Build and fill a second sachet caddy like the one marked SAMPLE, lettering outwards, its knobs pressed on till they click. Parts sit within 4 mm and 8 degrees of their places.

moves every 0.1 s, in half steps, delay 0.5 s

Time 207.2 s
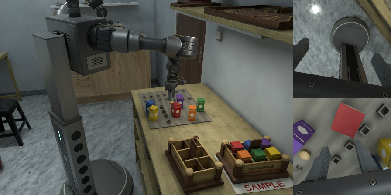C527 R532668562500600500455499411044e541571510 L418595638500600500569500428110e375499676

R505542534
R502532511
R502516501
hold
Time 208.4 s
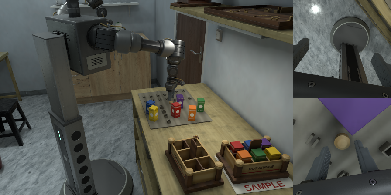C527 R535685593500600500457500410044e533583542 L418595638500600500569500428110e375499676

hold
R498504499
hold
R500500500500500500460
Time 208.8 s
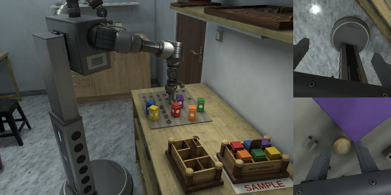C527 R535690593499600500457500410044e532586543 L418595638500600500569500428110e375499676

R500500500500500500460
R500500500500500500460
R500500500500500500461
hold
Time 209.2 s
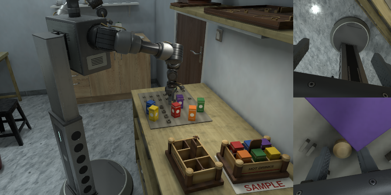C527 R535693593500600500457500410044e531588544 L418595638500600500569500428110e375499676

hold
R500492500
R500478500
R501454498501498498500
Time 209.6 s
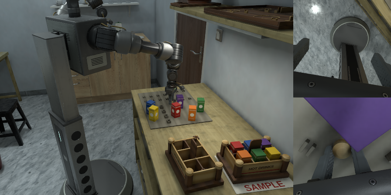C527 R535693593500600500457500410030e531588544 L418595638500600500569500428110e375499676

R500428494
R503404486500496500500e527434471
R503392478499494502500e528422467
R503394472499490502500e526426462
R504410463499488502500
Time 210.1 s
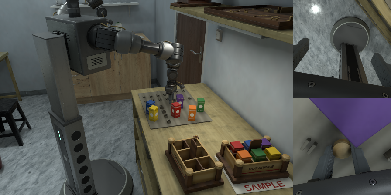C527 R535690593500600500457500410029e531587543 L418595638500600500569500428110e375499676

R505436447497482501500
R511464425498476499500
R511488405500468500500
R515498389500464500500
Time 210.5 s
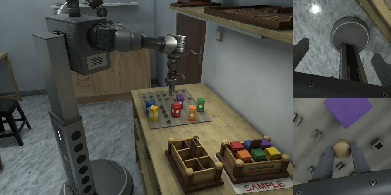C527 R536672590500600501460501408029e536576538 L418595638500600500569500428110e375499676

R514500378499460502500
R515500376499460502500
R514500378500460500500
R515500381500460500500
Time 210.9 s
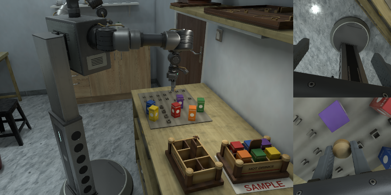C527 R537661579501600500472500404029e540566527 L418595639500600500569500428110e375499676

R515500381500458500500e477488389
R516500379500458500500e471486393
R516500379500460500500
R515500376498460499500
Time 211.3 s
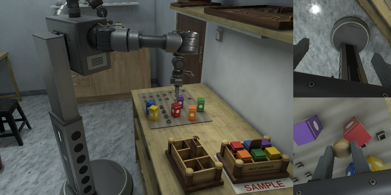C527 R540661556500600500498500400029e541564505 L418595638500600500569500428110e375499676

R514498378498460499500
R514500378498460499500
R516500379500460500500
R515500381500460500500
